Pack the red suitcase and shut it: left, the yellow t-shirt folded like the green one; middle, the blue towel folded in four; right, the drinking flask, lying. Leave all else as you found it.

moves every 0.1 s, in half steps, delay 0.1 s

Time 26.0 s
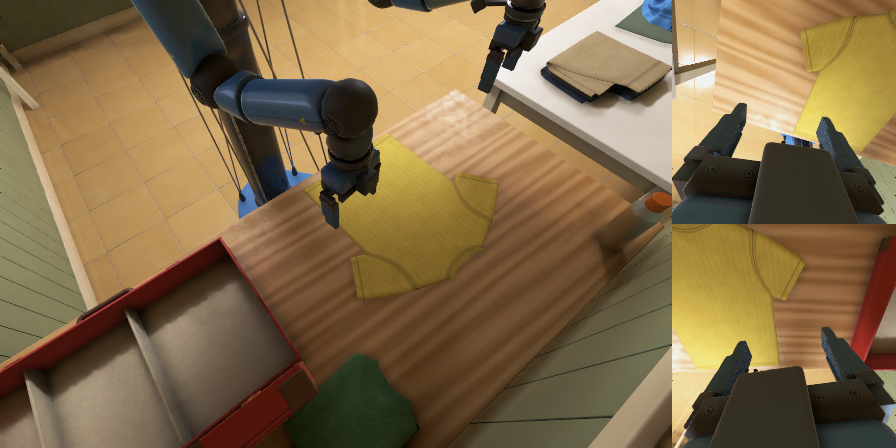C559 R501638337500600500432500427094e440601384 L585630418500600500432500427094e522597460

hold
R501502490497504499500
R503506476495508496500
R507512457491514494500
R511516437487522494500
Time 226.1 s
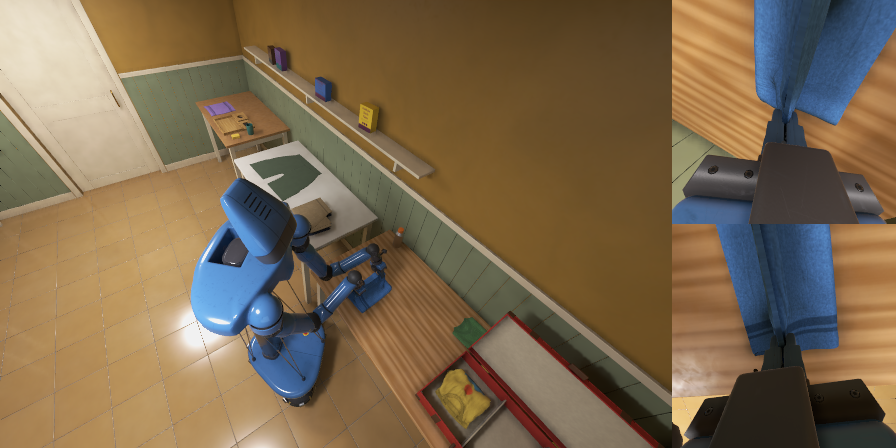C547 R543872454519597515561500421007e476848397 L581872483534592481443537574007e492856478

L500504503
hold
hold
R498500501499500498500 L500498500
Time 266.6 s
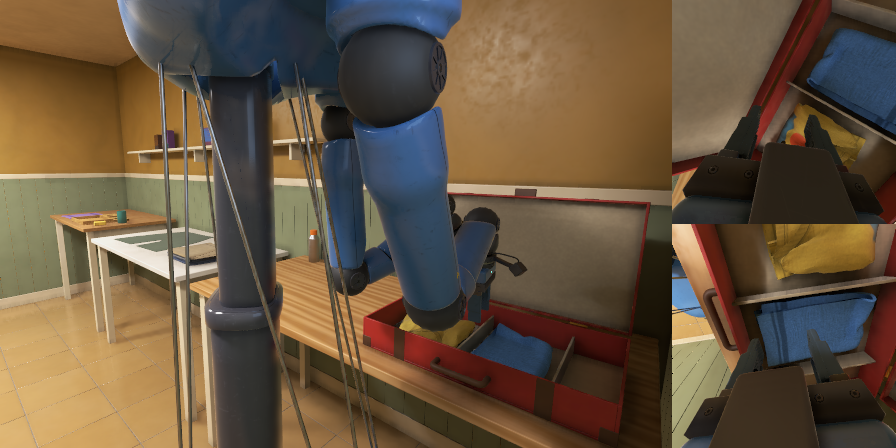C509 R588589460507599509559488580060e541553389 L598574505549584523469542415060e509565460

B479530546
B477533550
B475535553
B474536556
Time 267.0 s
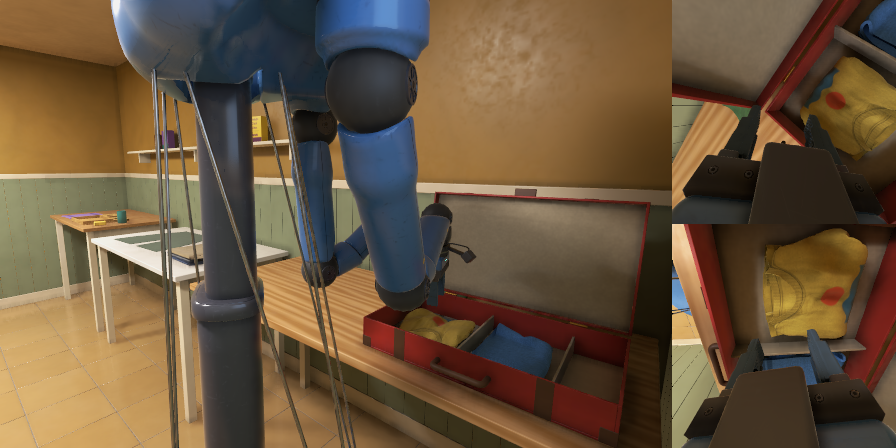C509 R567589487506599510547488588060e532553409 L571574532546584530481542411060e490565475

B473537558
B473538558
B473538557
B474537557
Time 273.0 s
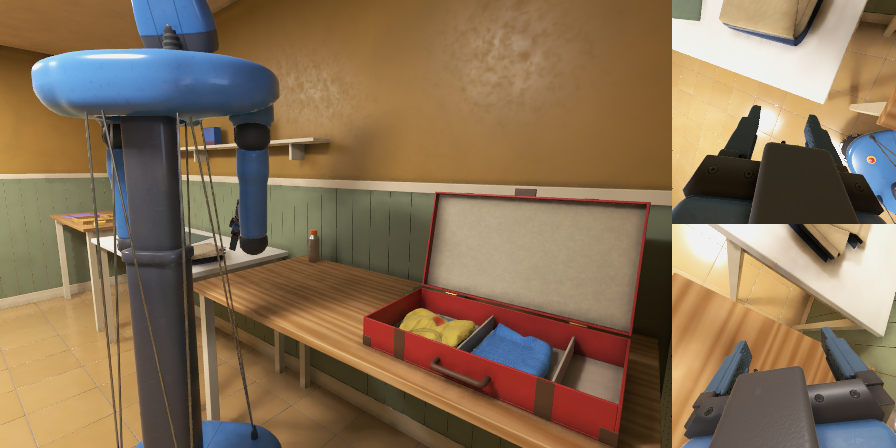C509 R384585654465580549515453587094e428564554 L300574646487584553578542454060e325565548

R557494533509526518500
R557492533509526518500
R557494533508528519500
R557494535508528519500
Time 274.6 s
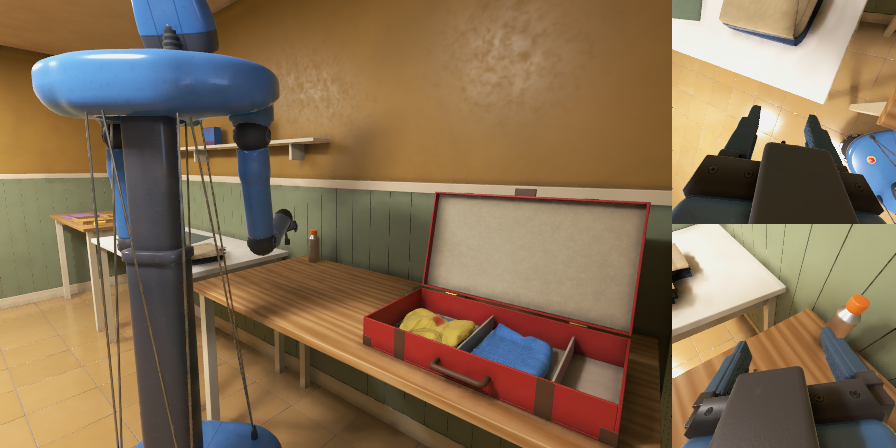C509 R437580684490545589593472525094e435564553 L300574646487584553578542454060e325565548

R560494532508528519500
R560494530508528519500
R561494529509528518500
R561494529509528518500
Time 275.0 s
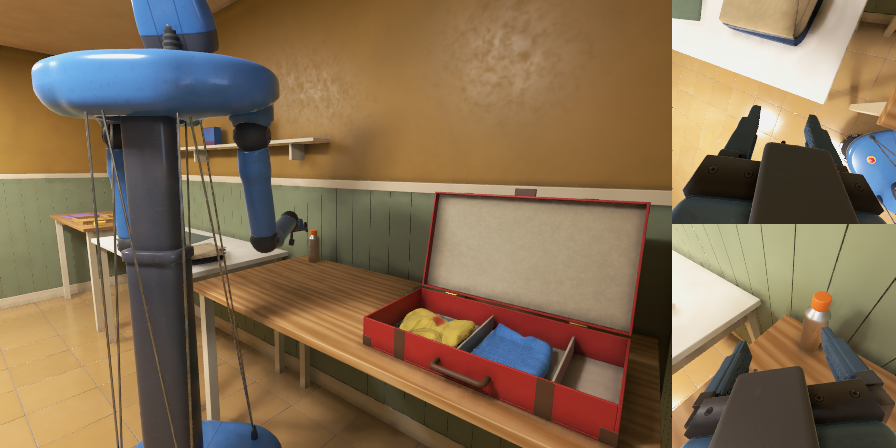C509 R451579691503539592599486502094e437563558 L300574646487584553578542454060e325565548

R560494530508526519500
R548496524506522515500
R532498515505516511500
R516498508502508506500
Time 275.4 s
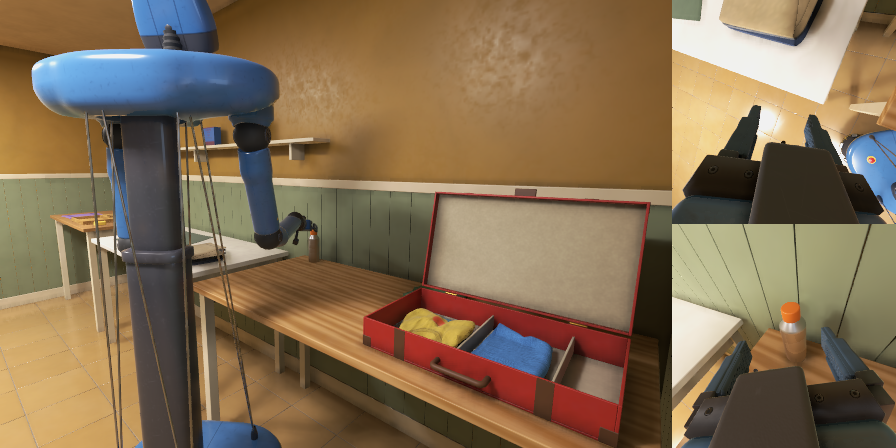C509 R463578698516535592599500483094e439561565 L300574646487584553578542453060e325565548

hold
hold
hold
R499504498 L500504500
R500514500e499516498 L500514500e500516500
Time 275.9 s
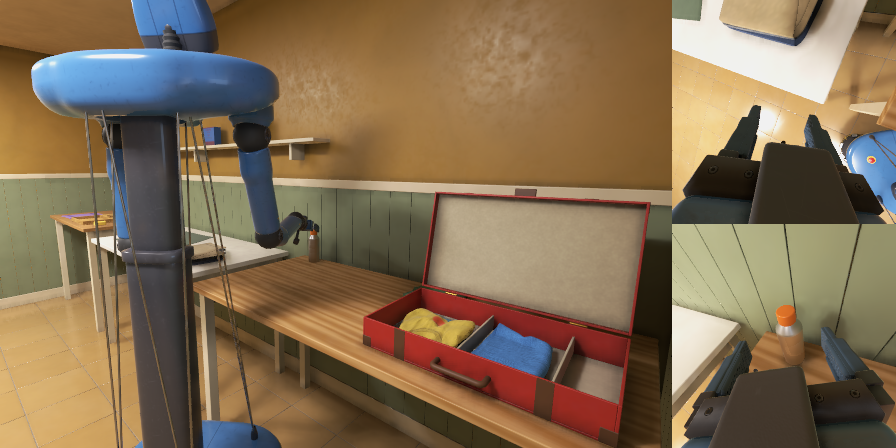C509 R464578698517534592598500482094e439561565 L300574646487584553578542454060e325565548

R500530500e500532500 L500530500e501532502
R500542500e500540500 L500542500e500540500
R500550500e499540498 L500550500e501540493
R500546500e500540500 L500546500e500540496
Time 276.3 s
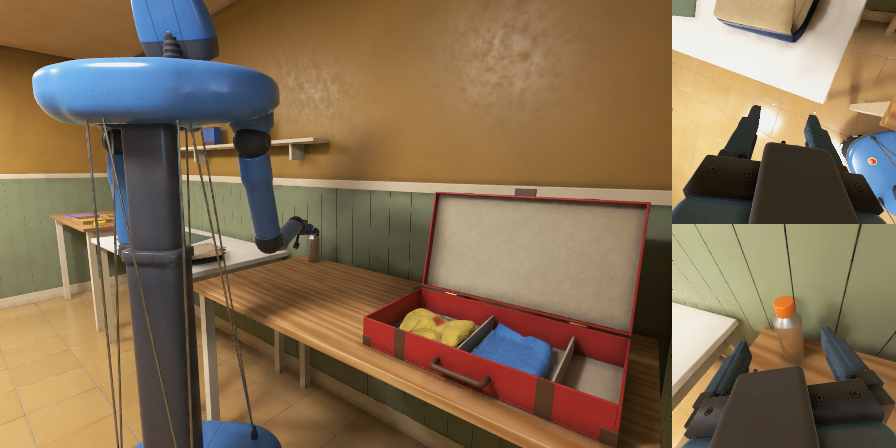C509 R464584698517534592598500482094e439566565 L300580645487584553578542453060e325571548

R500540500e500540500 L500540500e500540500
R500536500e500540500 L500536500e499540503
R500538500e499540498 L500538500e500540500
R500540500e499540498 L500538500e500540500
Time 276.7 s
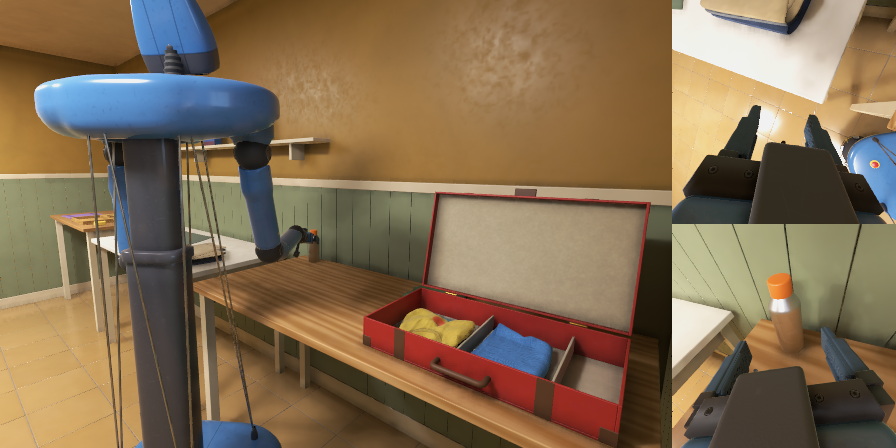C509 R464595698517534592598500482094e439578565 L300592646487584553578542454060e325582547

R500538500e499540498 L500538500e500540500
R499528498e499540498 L500528500e498540505
R499514498e500528500 L499514498e499528507
hold
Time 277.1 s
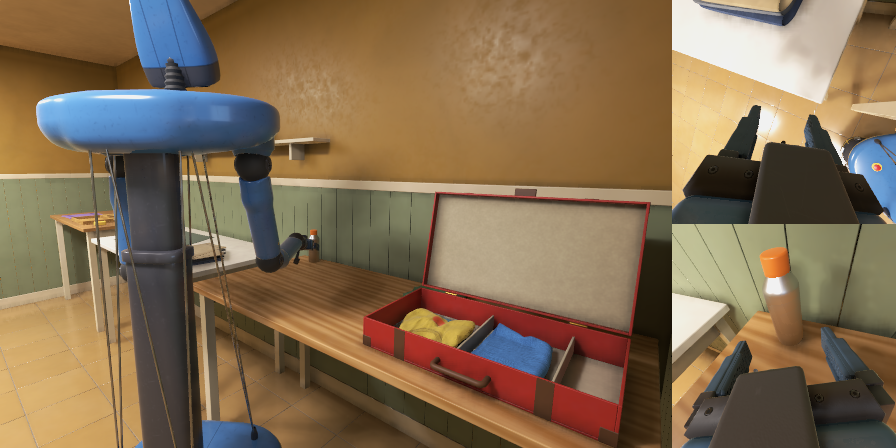C509 R464602698517534592598500482094e439584565 L300599646487584553578542454060e325589547

hold
hold
hold
R504502509500500500488
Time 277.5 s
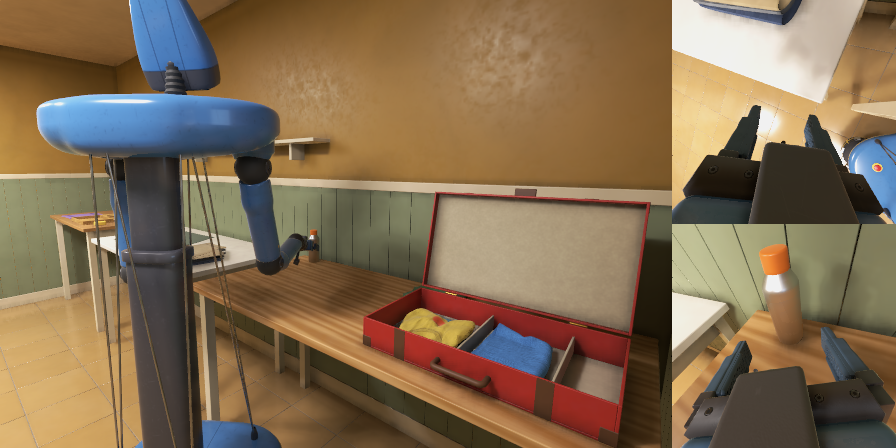C509 R464603698517534592598500482094e439586565 L300599645487584553578542454060e325590548

R508504520
R511506532
R514508540
R514506544
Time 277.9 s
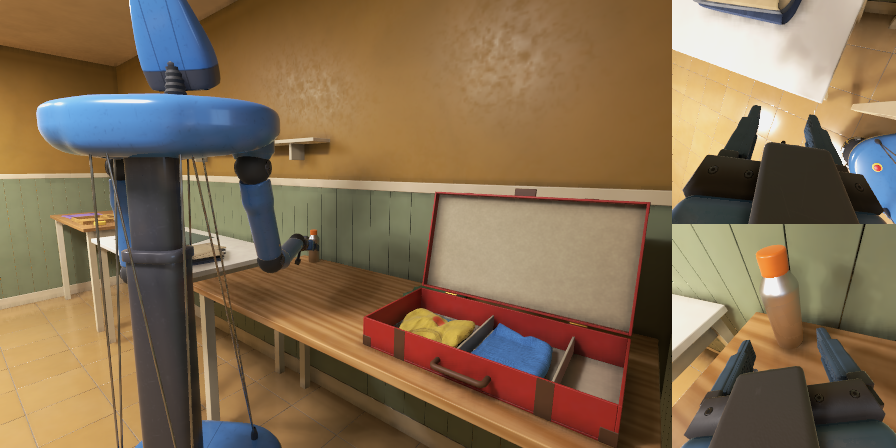C509 R465604702517534592598500482082e440584569 L300599645487584553578542454060e325590548

R512506545
R511504543
R511502543
R509502544
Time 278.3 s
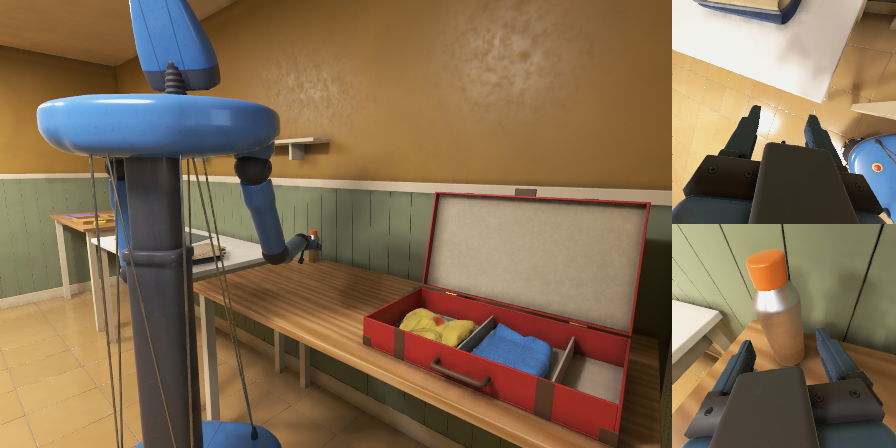C509 R468605712517534592598500482082e442579580 L300599645487584553578542454060e325590548

R507500543
R505500535
R503500524
R501500513
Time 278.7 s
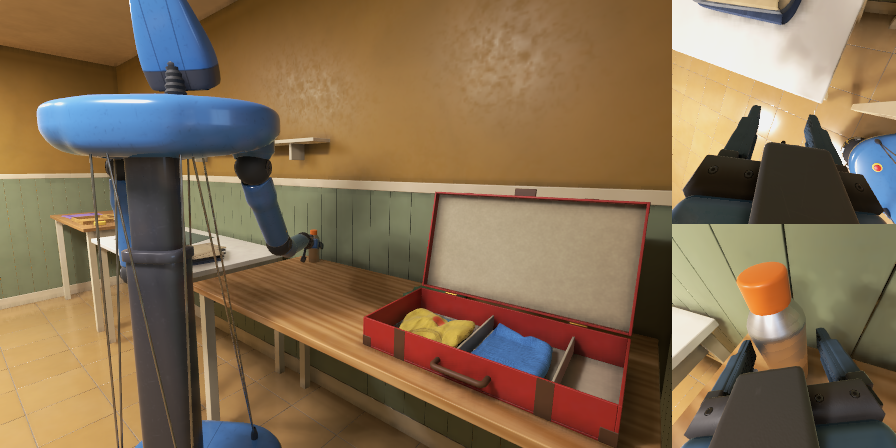C509 R470605722517534592598500482082e445571591 L300599646487584553578542454060e325590548

hold
hold
R501498497502500499481
hold
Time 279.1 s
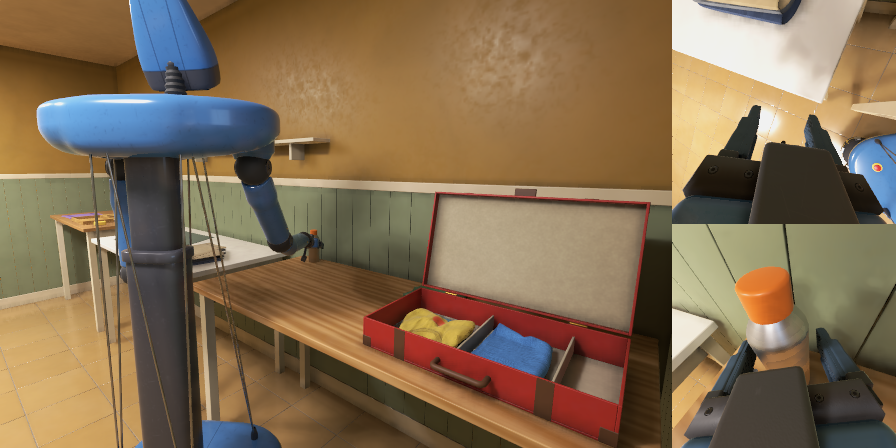C509 R470605723517534592598500482082e445571592 L300599645487584553578542454060e325590548

R500500500
hold
hold
R500500500500500500475
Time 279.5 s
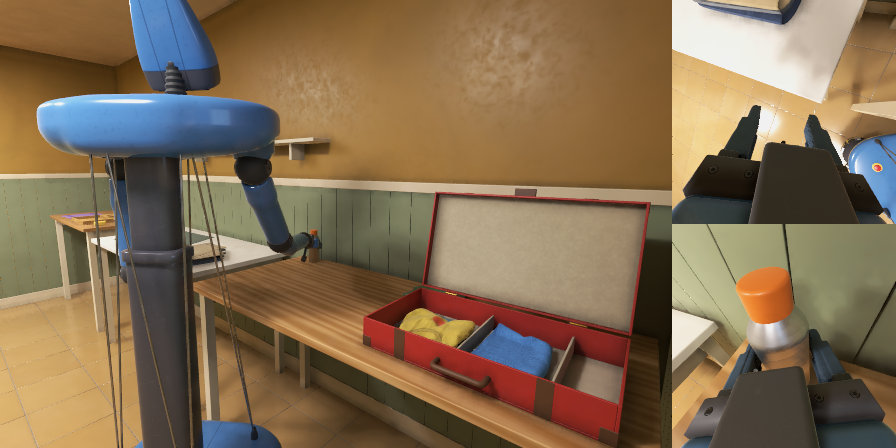C509 R470605723517534593598500482063e445571592 L300599645487584553578542454060e325590548

hold
hold
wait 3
R501502502
hold
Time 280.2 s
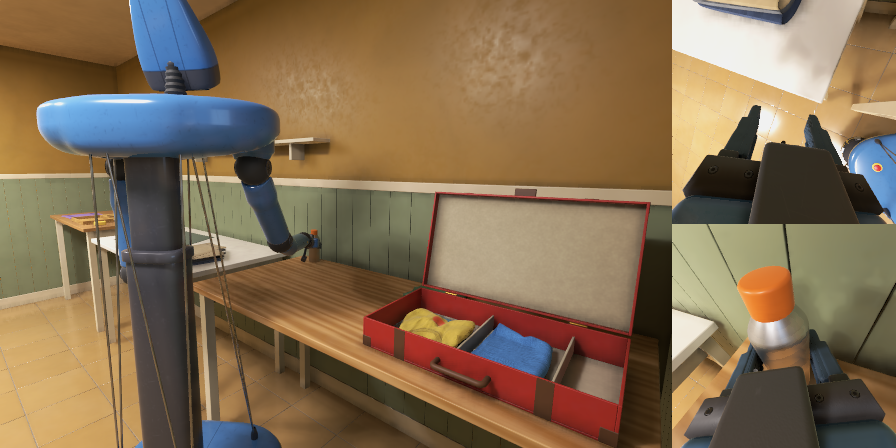C509 R470605723517533593598500482059e445571592 L300599645487584553578542454060e325590548

hold
hold
R500496500 L501494502
R500486500e498484501 L501484502e500484500
R500472500e499468503 L500472500e501470497
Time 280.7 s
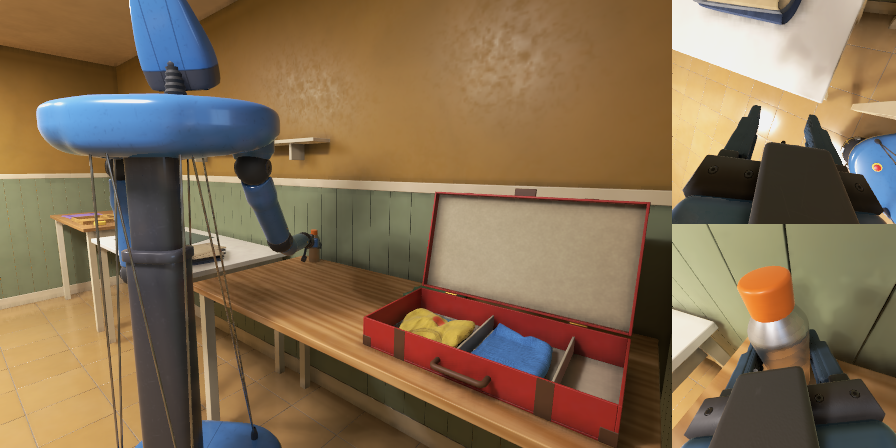C509 R470605723517534593598500482059e445571592 L300599646487584553578542454060e325590548

R500458500e499460503 L501464497e501460497
R499452498e500460500 L500456496e500460500
R499444498e499460498 L499448498e498458505
R500448500e499460498 L500450500e498458505
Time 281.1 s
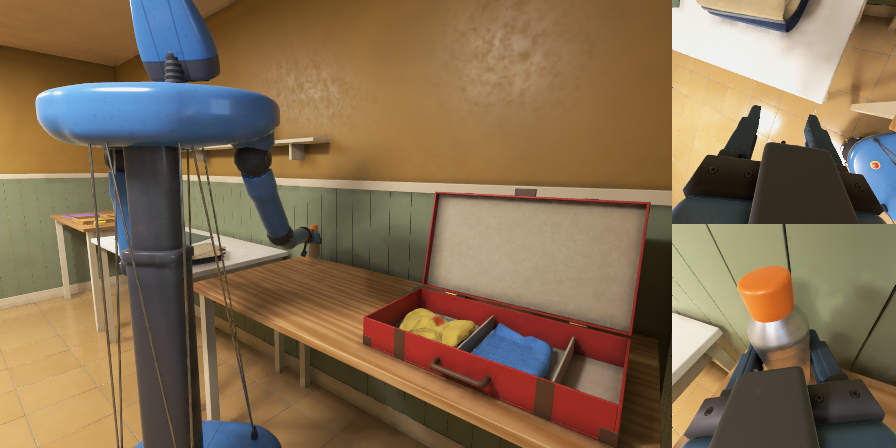C509 R470597723517534593598500482059e445563592 L300590645487584553578542454060e325583548

R500456500e500460500 L500456500e499460503
R500458500e500460500 L500460500e500460500
R500458500e500460500 L500458500e500460500
R499460498e500460500 L499460498e500460500
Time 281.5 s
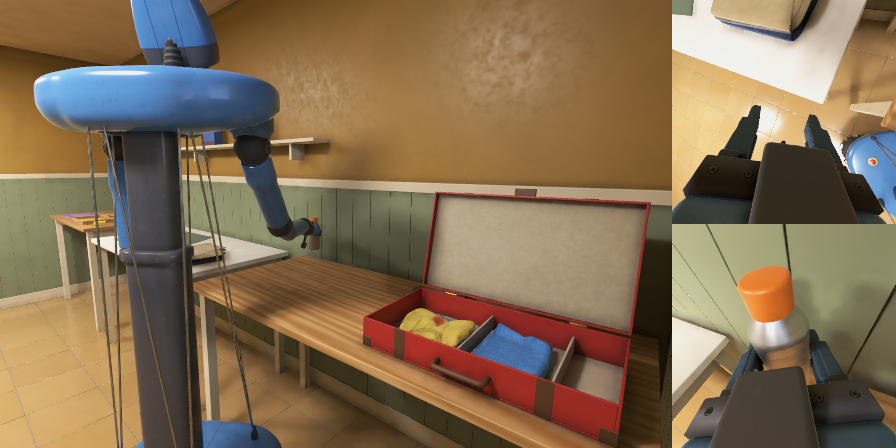C509 R470587724517534593598500482059e444554592 L300580646487584553578542453060e325573549

R499460498e500460500 L499460498e500460500
R499458498e500460500 L500460500e500460500
R500456500e500460500 L500458500e500460500
R500460500e500460500 L500462500e500460500
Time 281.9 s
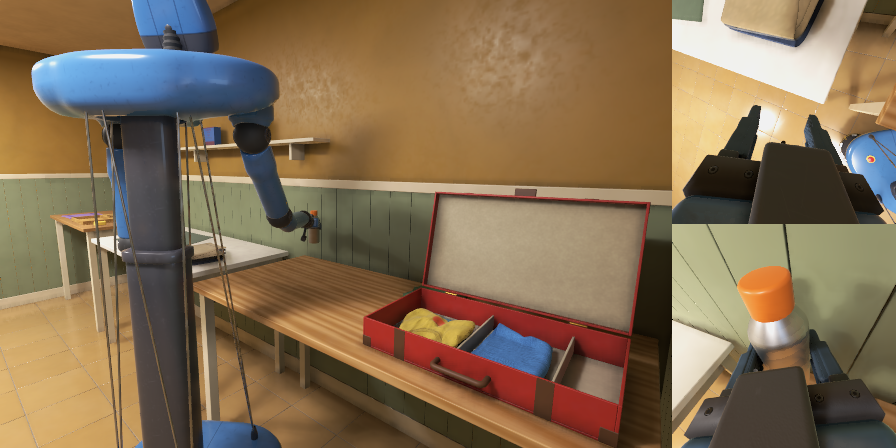C509 R470578723517534593598500482059e444545592 L300571646487584553578542453060e325564549

R500460500e500460500 L500462500e499460498
R499458498e500460500 L499458498e500460500
R499458498e500460500 L499460498e500460500
R499458498e500460500 L500460500e500460500
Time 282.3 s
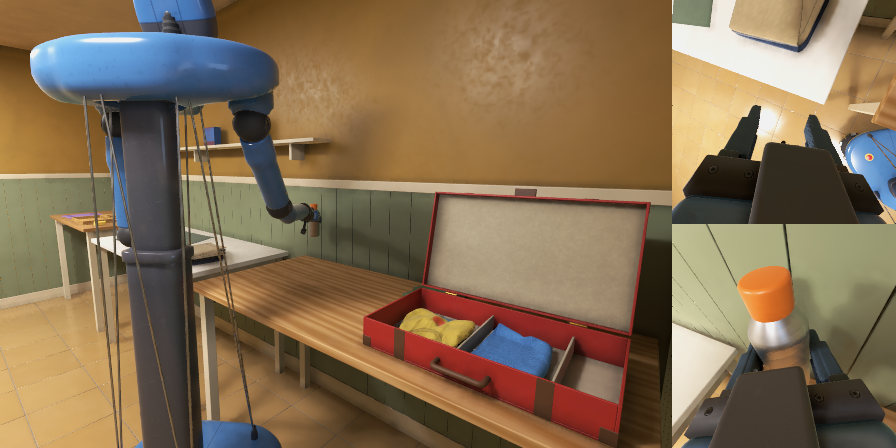C509 R470569724517534593598500482059e444536592 L300562646487584553578542453060e325555549

R500458500e500460500 L500460500e500460500
R502460499e500460500 L499460498e500460500
R502464499e500460500 L499464498e501460497
R499470498e499458503 L500470500e501460493
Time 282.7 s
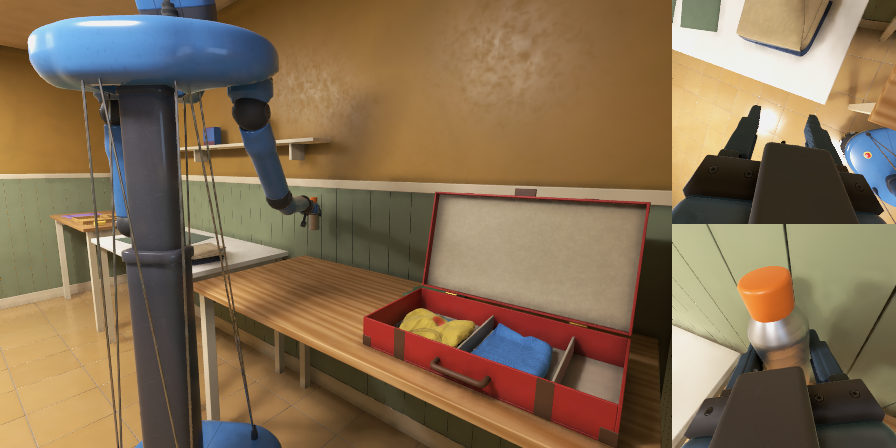C509 R470559723517534593598500482059e445525592 L300552646487584553578542453060e325544549

R499480498e499470503 L500482500e501472493
R499492498 L499494498
L499498498
hold
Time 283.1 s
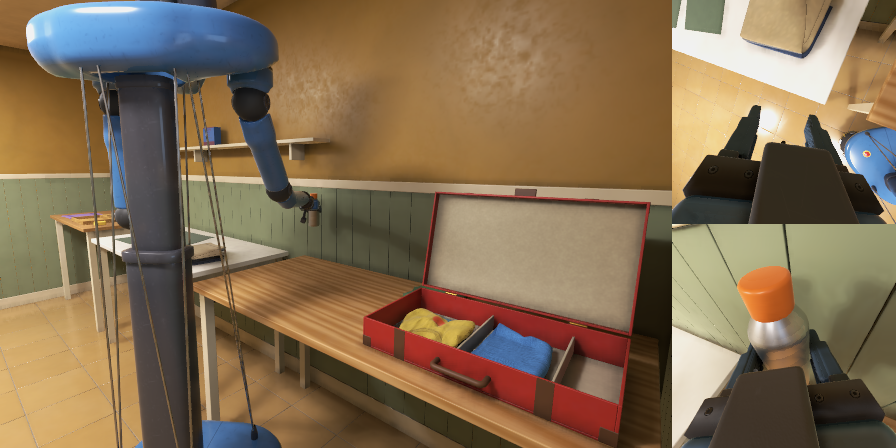C509 R470556723517534593598500482059e445521592 L300549646487584553578542453060e325540548

hold
R500496500
R499498498498500501500
R501502487494500500500
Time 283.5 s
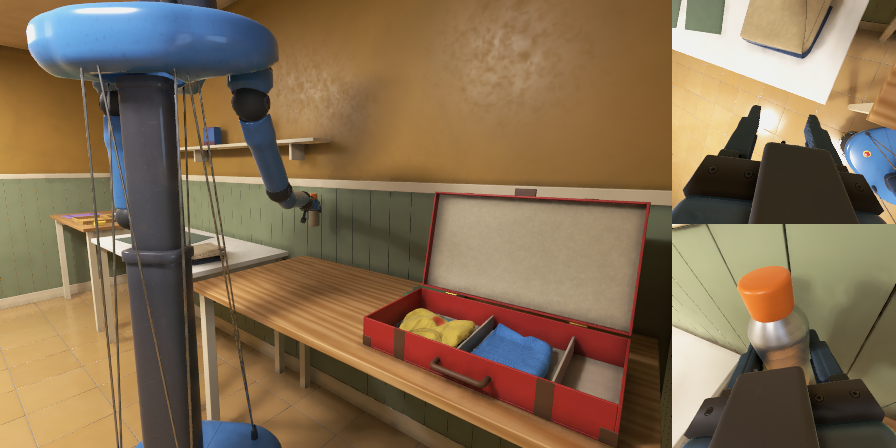C509 R470556723517534593598500482059e445521592 L300549646487584553578542453060e325541548

R504508472487500501500
R507518458477500503500
R509522447471498503500
R508524441471498503500
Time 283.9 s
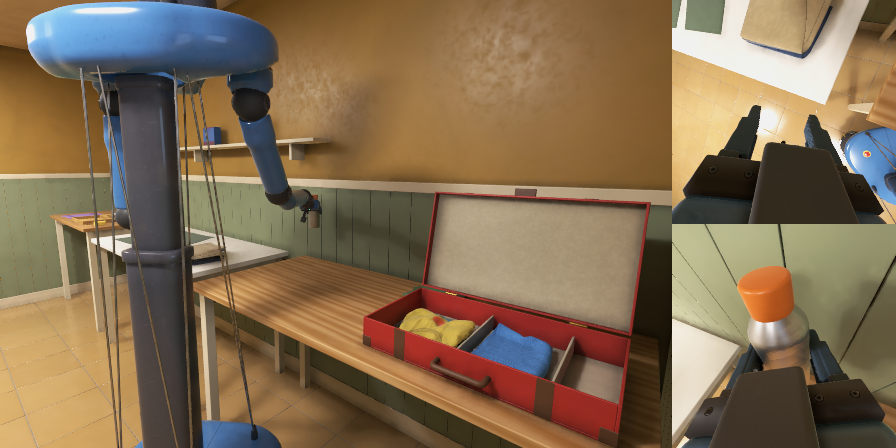C509 R471558718516544588598499482059e445523588 L300549646487584553578542453060e325541548

R508524441471500503500
R511524442469500504500
R509526442468498506500
R509524442470498506500
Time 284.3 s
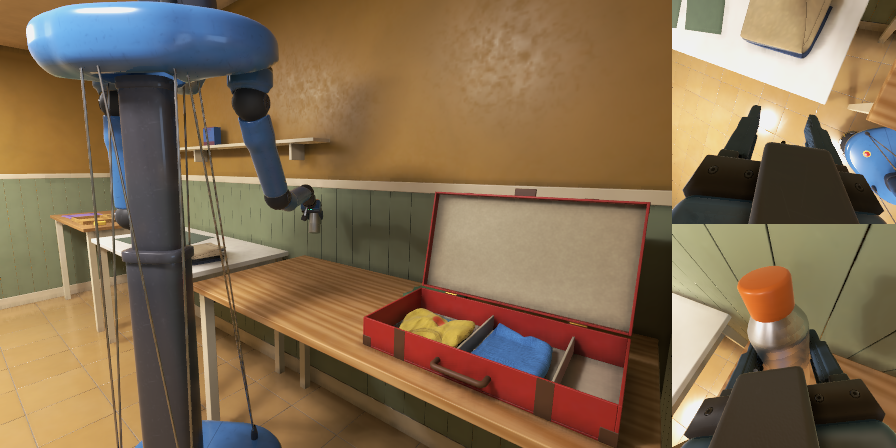C509 R473564705514563576599498483059e445527582 L300549646487584553578542454060e325541548

R510524440469498504500
R509524438469498504500
R507524439469498504500
R510522440468500502500
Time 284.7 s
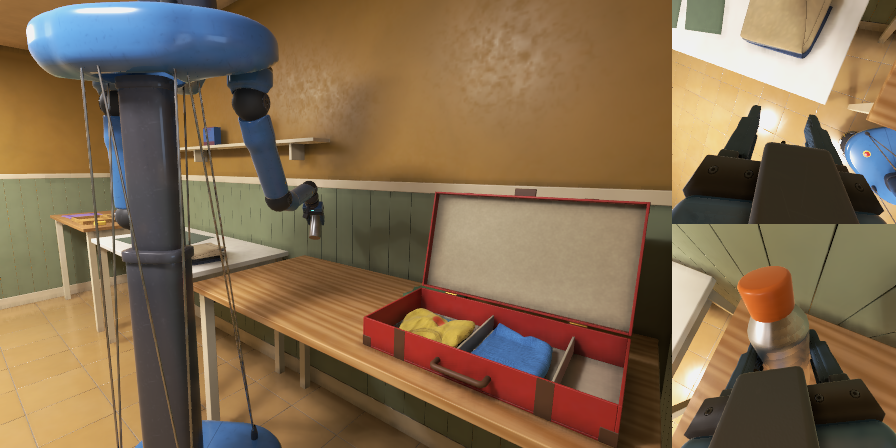C509 R475570691510580559599498485059e446528580 L300549646487584553578542453060e325541548

R510522440467500503500
R507522439467498505500
R507522439469498504500
R509520438469498504500
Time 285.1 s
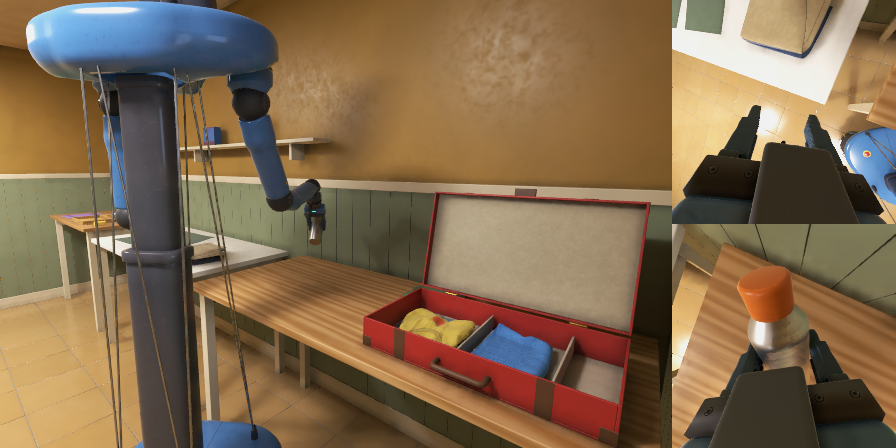C509 R477575678507592538599498487059e448528580 L300549646487584553578542454060e325540548

R509520438469498504500
R509520438469498504500
R509520438469500504500
R509518438469500504500
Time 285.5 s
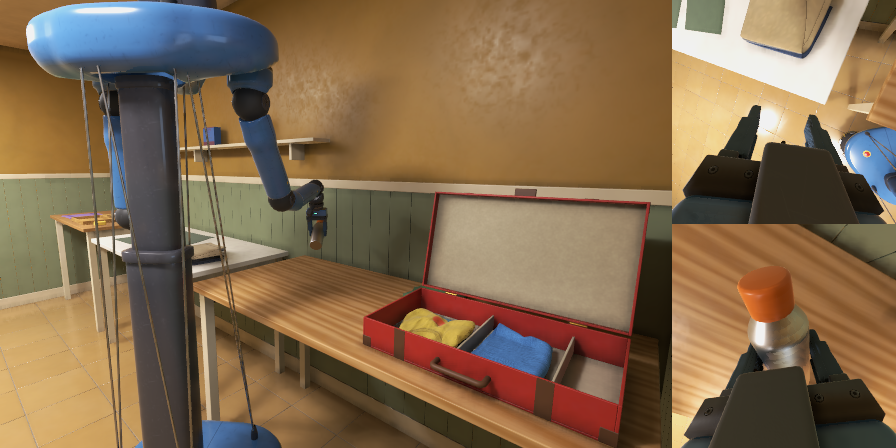C509 R479580664504599516599498489059e449528580 L300549646487584553578542454060e325541548

R509518438469498504500
R507518439467498505500
R507518439467498505500
R509516438469498504500
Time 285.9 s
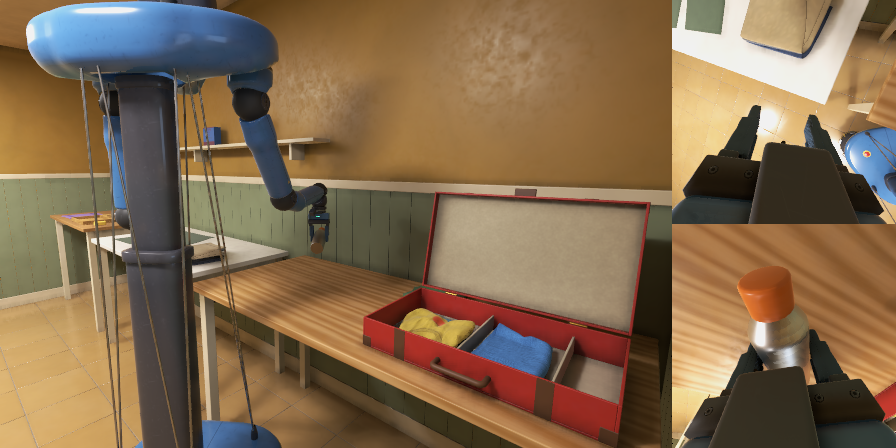C509 R481585650501600492600499490059e451527580 L300549646487584553578542454060e325541548

R510514440471500503500
R506512452476500503500
R504508466484498502500
R501502482492498501500
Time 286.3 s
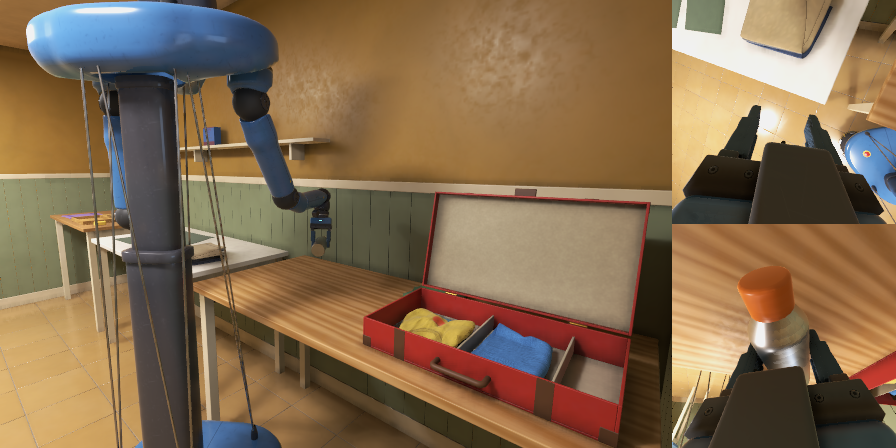C509 R482589637497595469600500491059e453526581 L300549646487584553578542454060e325540548

R500500494496500500500
hold
R500498500
hold
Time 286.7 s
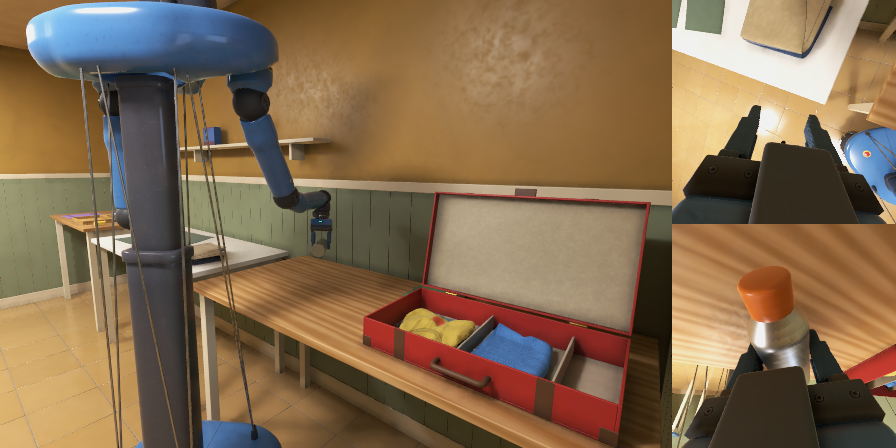C509 R483589635498594466600500492059e453526582 L300549646487584553578542454060e325540548

hold
hold
R499498498
hold
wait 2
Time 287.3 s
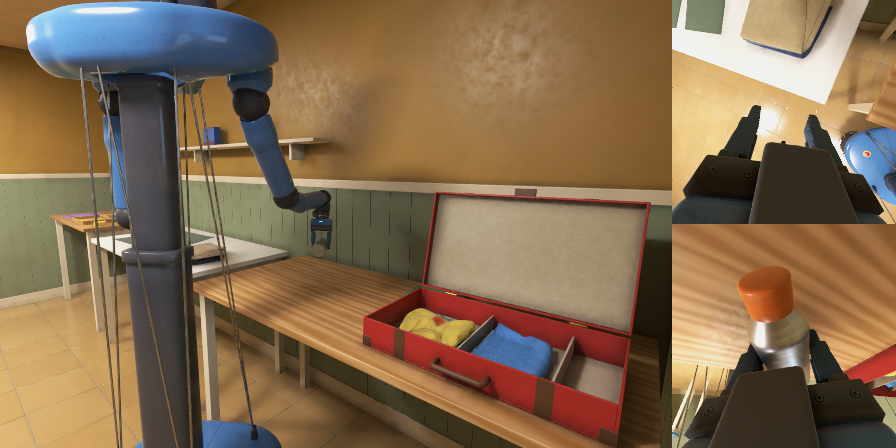C509 R483589635498594466600500492059e453526582 L300549646487584553578542454060e325541548

B499499497
B496496489
B491490476
B486485463
B481481453
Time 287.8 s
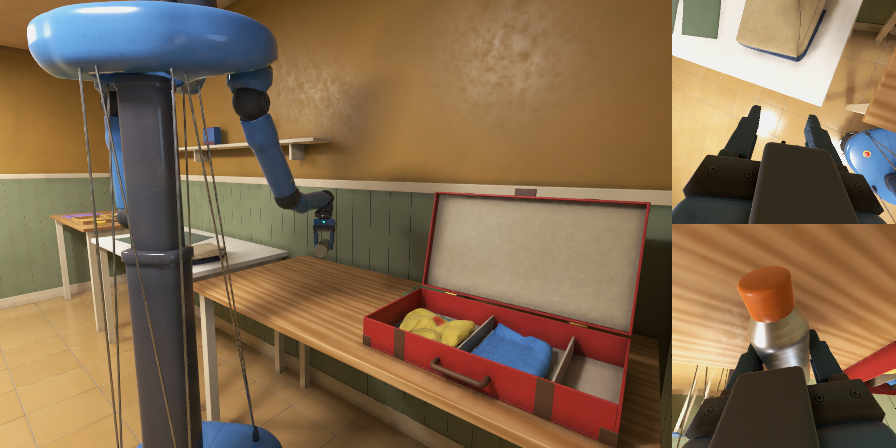C509 R488589630497594466599499488059e457526577 L305550647489584553576541451060e328541548

B478477444
B475474436
B473473430
B471472427
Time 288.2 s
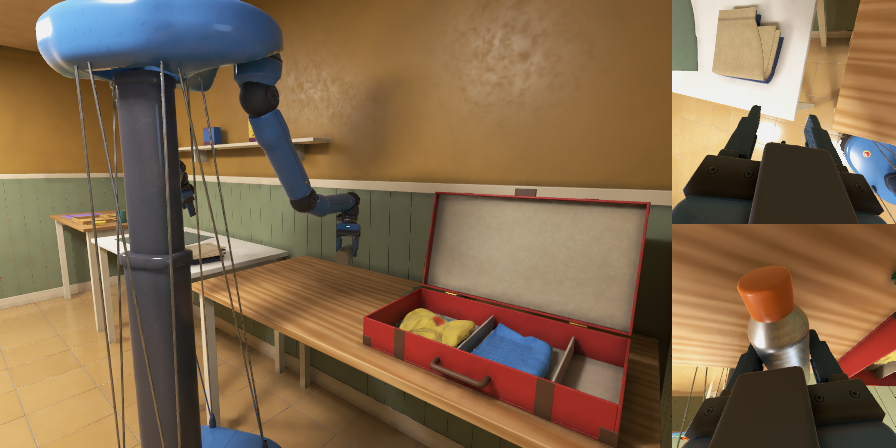C509 R515589598491594467596500471059e474526552 L338549646498584554567542438060e342540546

B471472426
B471472427
B473473430
B475475435
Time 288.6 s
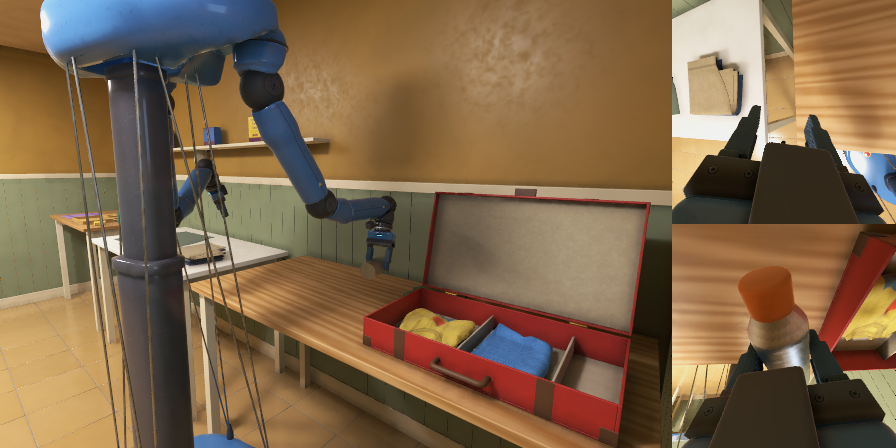C509 R540589551483594471587500450059e490526515 L378549638510584554551542425060e360540539

B478478443
B481481452
B486485462
B491490474
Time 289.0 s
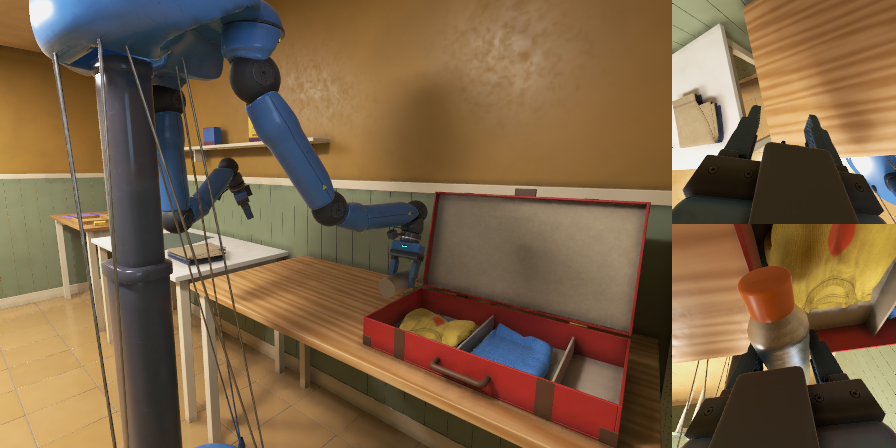C509 R552589506478594475575500434059e496526479 L411549623520584551535542416060e374541529

B495495486
B499497496
B501494500
B501487501
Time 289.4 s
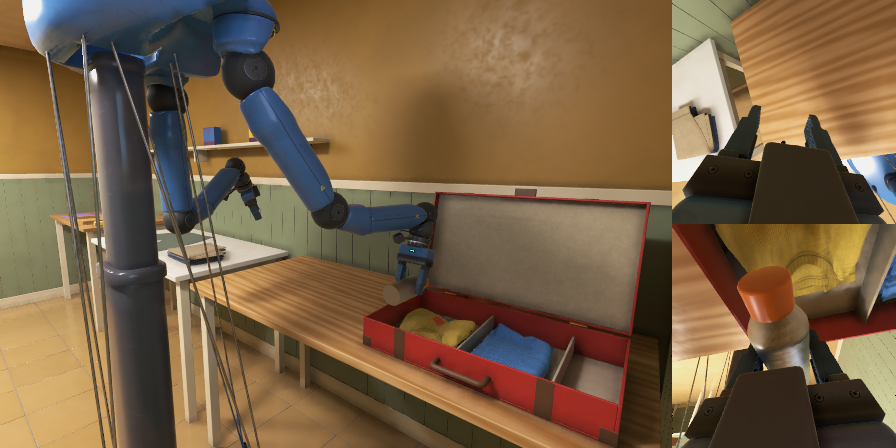C509 R553589497477594476573500432059e496526474 L417549619522584550532542415060e376541528

B501479500
B501472500
B501466500
B502461500
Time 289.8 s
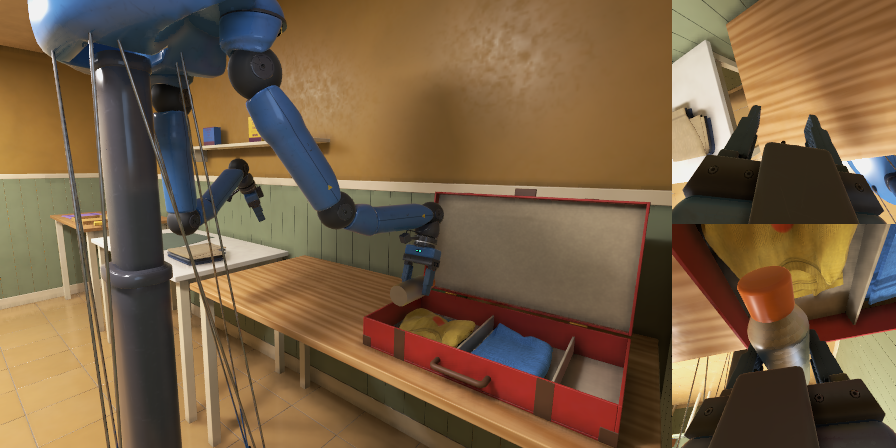C509 R559589494478594475573499432059e503526470 L422549616523584549532541415060e382541522

B502457500
B502453500
B503449500
B503446500
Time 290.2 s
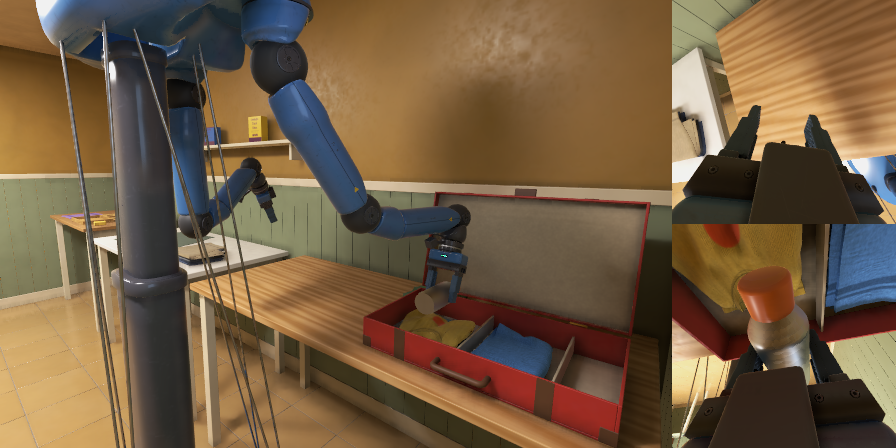C509 R574589480477594475573500432059e518526457 L437549602522584550532542415060e397541510

B503444500
B503442499
B503441499
B503442500
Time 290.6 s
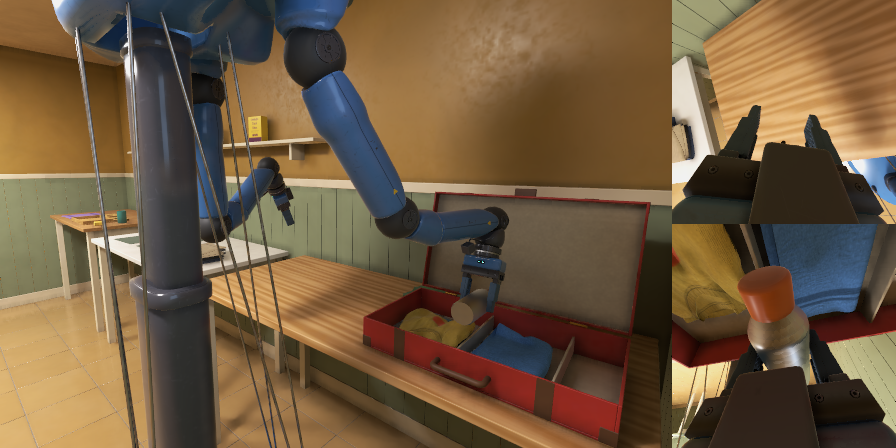C509 R594589464477594475573500432059e537526441 L457549586522584550532542415060e416541494

B503443500
B503444500
B503447500
B503451500
